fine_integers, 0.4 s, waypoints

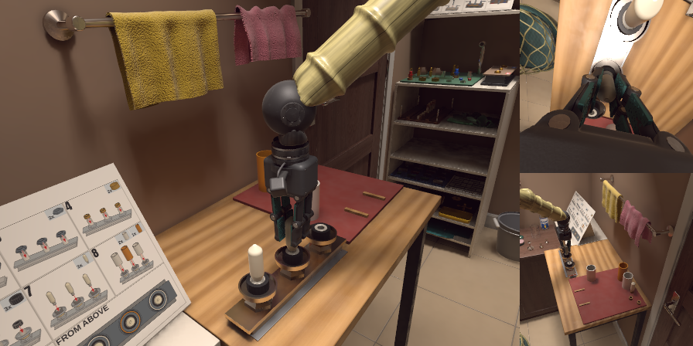R 695 81 955, 0 0 -100, 100 -9 0, 22. Camera 444 556 1315, 50 -76 -41, -85 -53 -6
69511,8086,95485,23185,21146,-5,2195

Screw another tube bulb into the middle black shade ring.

69501,8230,95503,15643,27181,3,3313
